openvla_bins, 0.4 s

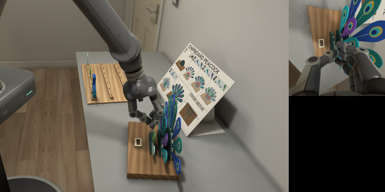R 21 80 891, 27 81 52, 96 -25 -12, 0, tips 0 -10 175, 30 5 176, 0 11 178, -30 3 176. Base. Camera 694, 11 -84 -53

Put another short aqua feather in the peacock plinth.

132 132 130 129 141 106 0 128 128 128 128 128 128 128 127 127 128 128 128 128 128 128
